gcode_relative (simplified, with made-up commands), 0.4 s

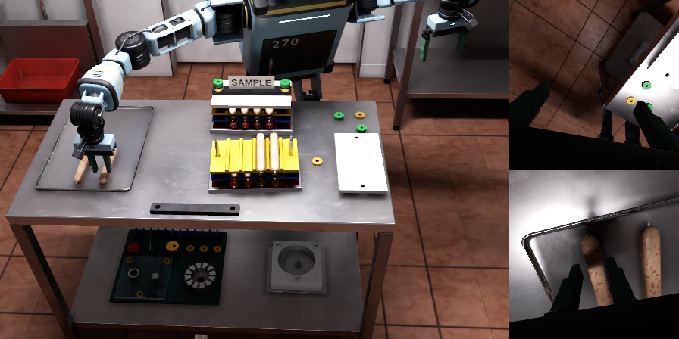R 440 -717 48, -1 0 -100, -27 -96 1, 32. L 452 342 292, 1 0 -100, 7 -100 0, 110. Base. Camera 1788 -500 1228, -71 14 -69, 22 98 -3

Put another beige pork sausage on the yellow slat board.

T1 G91 G1 X-1.7 Y1.1 Z-22.1 A0.1 B0.0 C0.0 S25.9
